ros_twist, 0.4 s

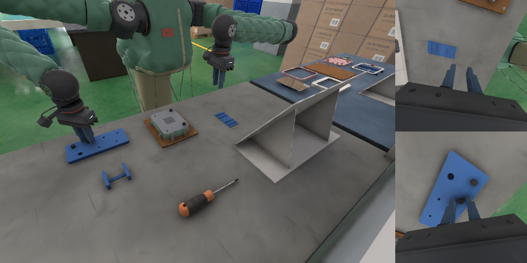R 432 -628 28, 0 0 -100, -82 -57 0, 24. L 588 -115 141, 0 0 -100, -99 17 0, 26. Camera 1042 -679 473, -54 54 -64, 69 72 3

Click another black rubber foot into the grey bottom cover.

right_twist: {linear: {x: 0.001, y: 0.000, z: -0.002}, angular: {x: 0.00, y: 0.00, z: 0.00}}
right_gripper: {position: 0.001}
left_twist: {linear: {x: 0.000, y: 0.000, z: 0.000}, angular: {x: 0.00, y: 0.00, z: 0.00}}
left_gripper: {position: 0.026}
